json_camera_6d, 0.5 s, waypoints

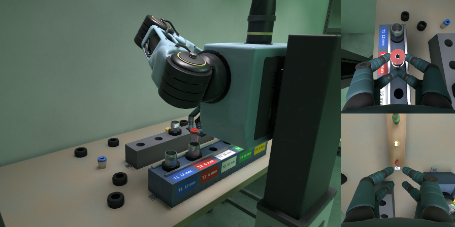R 295 5 1230, -2 95 31, 66 24 -71, 17, tips 18 -17 131, 19 17 131, -19 16 131, -19 -17 131. L 94 63 854, -48 87 -12, -64 -25 73, 23, tips 18 19 130, 19 -21 131, -19 -5 125, -19 4 125. Base. Camera 490, 2 -95 -31
{"right": {"position": [0.295, 0.005, 1.230], "rotation": [0.749, -0.185, 0.636, 0.662, 0.244, -0.709], "gripper": 0.017, "thumb": [0.018, -0.017, 0.131], "index": [0.019, 0.017, 0.131], "middle": [-0.019, 0.016, 0.131], "ring": [-0.019, -0.017, 0.131]}, "left": {"position": [0.094, 0.063, 0.854], "rotation": [-0.604, -0.429, -0.672, -0.637, -0.247, 0.730], "gripper": 0.023, "thumb": [0.018, 0.019, 0.130], "index": [0.019, -0.021, 0.131], "middle": [-0.019, -0.005, 0.125], "ring": [-0.019, 0.004, 0.125]}, "base": [0.000, 0.000, 0.000]}

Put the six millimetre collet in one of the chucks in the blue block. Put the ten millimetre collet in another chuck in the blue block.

{"right": {"position": [0.295, 0.005, 1.229], "rotation": [0.749, -0.186, 0.636, 0.662, 0.244, -0.709], "gripper": 0.017, "thumb": [0.018, -0.017, 0.132], "index": [0.019, 0.016, 0.131], "middle": [-0.019, 0.017, 0.132], "ring": [-0.019, -0.016, 0.131]}, "left": {"position": [0.093, 0.096, 0.865], "rotation": [-0.603, -0.430, -0.672, -0.637, -0.248, 0.730], "gripper": 0.009, "thumb": [0.018, -0.012, 0.115], "index": [0.019, 0.027, 0.094], "middle": [-0.019, 0.023, 0.104], "ring": [-0.019, -0.024, 0.103]}, "base": [0.000, 0.000, 0.000]}
